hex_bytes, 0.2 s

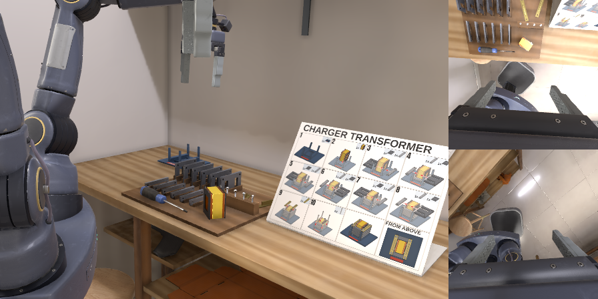R -39 12 614, 0 100 0, 20 0 -98, 110. L -58 105 1117, -5 100 -6, 72 0 -69, 104. Base. Camera 493, 1 25 97, 100 -3 0

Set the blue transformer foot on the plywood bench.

80080080080080080000096C63191A7B078E4BD0DF800800800
